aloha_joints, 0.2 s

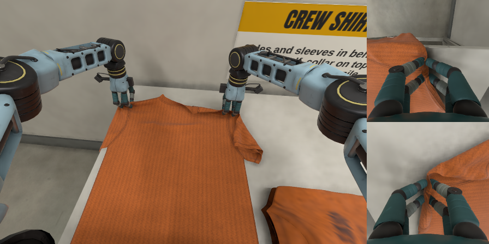R joints 92 11 -112 45 110 -81 -149, 596 -127 832, -11 0 -99, -99 0 11, 0, tips 19 -7 130, 19 7 133, -19 2 131, -19 -12 131. L joints 94 29 -117 49 111 -80 -165, 598 290 833, -11 0 -99, 99 -1 -11, 0, tips 17 2 129, 19 -12 132, -19 -9 131, -19 6 129. Torso joints 640. Base. Head 6 52. Camera 138 8 1333, 61 6 -79, 10 -100 0
[1.643, 0.500, -2.047, 0.848, 1.946, -1.388, -2.873, 0.00, 0.017, 0.002, 0.129, 0.019, -0.012, 0.132, -0.019, -0.009, 0.131, -0.019, 0.006, 0.129, 1.597, 0.187, -1.960, 0.787, 1.920, -1.406, -2.592, 0.00, 0.019, -0.007, 0.130, 0.019, 0.007, 0.133, -0.019, 0.002, 0.131, -0.019, -0.012, 0.131, 0.640, 0.000, 0.000, 0.000, 0.100, 0.899]

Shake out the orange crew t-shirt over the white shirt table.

[1.657, 0.520, -2.050, 0.887, 1.941, -1.382, -2.857, 0.00, 0.018, -0.024, 0.110, 0.019, 0.032, 0.095, -0.019, 0.033, 0.096, -0.019, -0.032, 0.097, 1.610, 0.206, -1.962, 0.829, 1.916, -1.399, -2.572, 0.00, 0.018, 0.023, 0.110, 0.019, -0.039, 0.091, -0.019, -0.038, 0.093, -0.019, 0.030, 0.098, 0.640, 0.003, 0.000, -0.001, 0.100, 0.899]
